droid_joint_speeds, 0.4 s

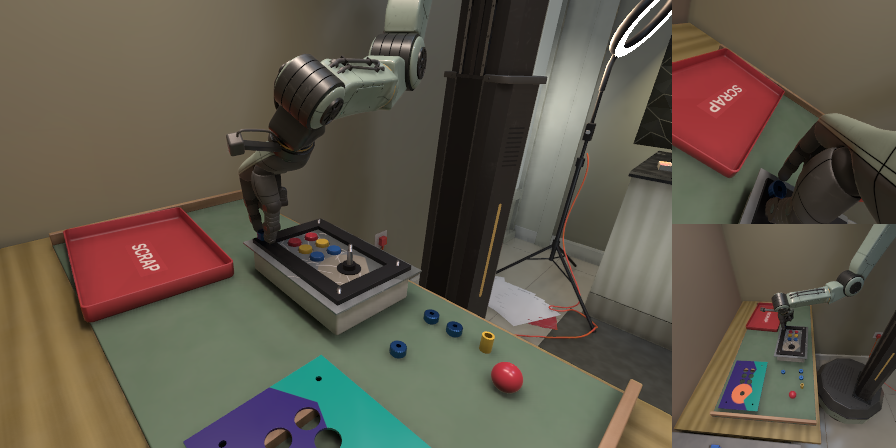R joints -48 19 72 -33 -108 114, 480 269 894, 0 0 -100, 31 -95 0, 13, tips 20 34 149, 20 79 150, 8 52 89, -13 49 79. Torso joints 813. Base. Camera 526 861 1166, -26 -87 -41, -96 27 3

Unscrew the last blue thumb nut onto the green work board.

[-0.01, -0.01, 0.02, -0.01, 0.01, -0.02, 0.96, 0.000, 0.015, 0.000, 0.003, -0.010, 0.000, 0.000, 0.000, 0.000, 0.000, 0.000, 0.000, 0.000, 0.000, 0.000, 0.000]
